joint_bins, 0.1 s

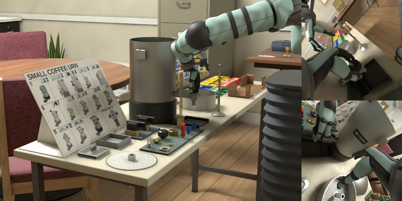R joints 58 49 -59 100 75 -64 40, 516 -107 195, 0 0 -100, 76 65 0, 81, tips 13 -10 103, 18 89 104, 3 90 105. L joints 65 44 -75 91 108 -51 -22, 460 52 143, 0 0 -100, -9 100 0, 46, tips 13 -10 105, 20 -69 106, 5 -69 105. Torso joints 308. Base. Camera -260 1742 548, 46 -85 -24, -88 -48 0

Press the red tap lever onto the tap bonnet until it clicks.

128 128 128 128 128 128 128 255 128 128 128 128 128 128 128 128 128 132 131 129 134 131 124 132 146 128 128 128 128 128 128 128 128 128 128 128 128 128
